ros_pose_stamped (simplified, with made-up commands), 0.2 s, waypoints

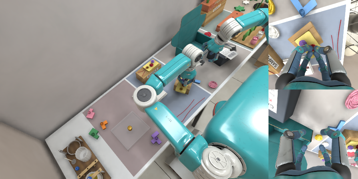R 387 -251 125, 30 2 -96, 26 96 10, 56, tips 0 -35 123, 34 0 123, 0 34 123, -34 0 123. L 365 -36 93, 0 0 -100, -85 -53 0, 7, tips 0 10 123, 11 0 123, 0 -10 123, -10 0 123. Base. Camera 110 453 822, 48 -30 -82, -67 -74 -12
right_pose: {position: {x: 0.3865, y: -0.2513, z: 0.1247}, orientation: {x: 0.140, y: 0.979, z: 0.032, w: 0.146}}
right_gripper: {position: 0.0557}
right_thumb: {thumb_x: 0.0000, thumb_y: -0.0346, thumb_z: 0.1233}
right_index: {index_x: 0.0343, index_y: 0.0000, index_z: 0.1233}
right_middle: {middle_x: 0.0000, middle_y: 0.0344, middle_z: 0.1235}
right_ring: {ring_x: -0.0343, ring_y: 0.0000, ring_z: 0.1230}
left_pose: {position: {x: 0.3652, y: -0.0358, z: 0.0926}, orientation: {x: 0.874, y: -0.487, z: 0.001, w: 0.000}}
left_gripper: {position: 0.0074}
left_thumb: {thumb_x: 0.0000, thumb_y: 0.0104, thumb_z: 0.1230}
left_index: {index_x: 0.0108, index_y: 0.0000, index_z: 0.1231}
left_middle: {middle_x: 0.0000, middle_y: -0.0105, middle_z: 0.1233}
left_ring: {ring_x: -0.0100, ring_y: 0.0000, ring_z: 0.1235}
base: {forward: 0.0000, left: 0.0000, turn_left: 0.000}

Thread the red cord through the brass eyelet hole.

right_pose: {position: {x: 0.3864, y: -0.2503, z: 0.1250}, orientation: {x: 0.135, y: 0.980, z: 0.032, w: 0.144}}
right_gripper: {position: 0.0548}
right_thumb: {thumb_x: 0.0000, thumb_y: -0.0347, thumb_z: 0.1233}
right_index: {index_x: 0.0345, index_y: 0.0000, index_z: 0.1233}
right_middle: {middle_x: 0.0000, middle_y: 0.0345, middle_z: 0.1234}
right_ring: {ring_x: -0.0350, ring_y: 0.0000, ring_z: 0.1229}
left_pose: {position: {x: 0.3653, y: -0.0360, z: 0.0770}, orientation: {x: 0.874, y: -0.487, z: 0.000, w: 0.001}}
left_gripper: {position: 0.0008}
left_thumb: {thumb_x: 0.0000, thumb_y: 0.0069, thumb_z: 0.1213}
left_index: {index_x: 0.0051, index_y: 0.0000, index_z: 0.1206}
left_middle: {middle_x: 0.0000, middle_y: -0.0049, middle_z: 0.1203}
left_ring: {ring_x: -0.0038, ring_y: 0.0000, ring_z: 0.1201}
base: {forward: 0.0004, left: 0.0000, turn_left: 0.000}
